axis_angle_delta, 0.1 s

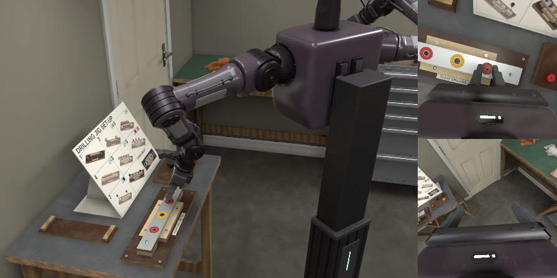R 362 -412 516, 71 24 -66, 26 -96 -7, 110. L 304 418 80, 24 35 -91, 82 -58 0, 23. Base. Camera -833 950 968, 75 -46 -47, -53 -85 -1

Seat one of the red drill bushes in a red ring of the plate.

right position: 0.0 0.0 0.0
left position: 0.0 0.1 -0.4; gripper: 1.3
base: 0.0 0.0 0.0
